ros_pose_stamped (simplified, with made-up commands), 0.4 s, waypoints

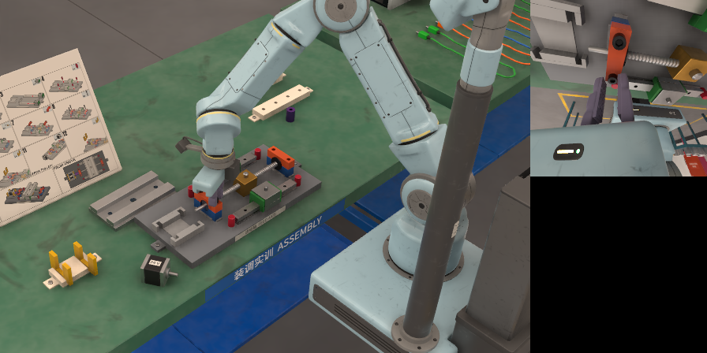R 428 240 79, 0 0 -100, 39 -92 0, 18. Base. Camera -554 1141 1217, 53 -56 -63, -70 -71 4
pose: {position: {x: 0.4285, y: 0.2398, z: 0.0787}, orientation: {x: -0.980, y: -0.197, z: 0.001, w: 0.001}}
gripper: {position: 0.0184}
base: {forward: 0.0000, left: 0.0000, turn_left: 0.000}

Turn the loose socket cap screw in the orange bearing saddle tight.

pose: {position: {x: 0.4289, y: 0.2422, z: 0.0779}, orientation: {x: -0.967, y: -0.255, z: 0.002, w: 0.004}}
gripper: {position: 0.0000}
base: {forward: 0.0000, left: -0.0002, turn_left: 0.000}
